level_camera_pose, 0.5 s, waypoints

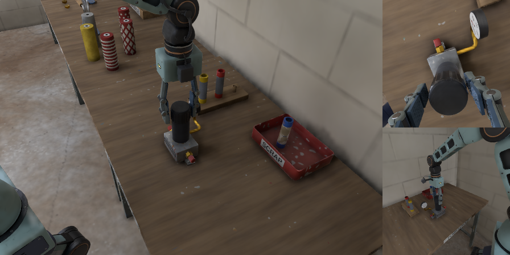R -22 516 609, 0 100 -1, 92 0 40, 63. Base. Camera 662, 1 68 73, 100 -2 0
R494629402500600499592500540063 B500500500

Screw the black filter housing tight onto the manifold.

R494629402500600500507500600063
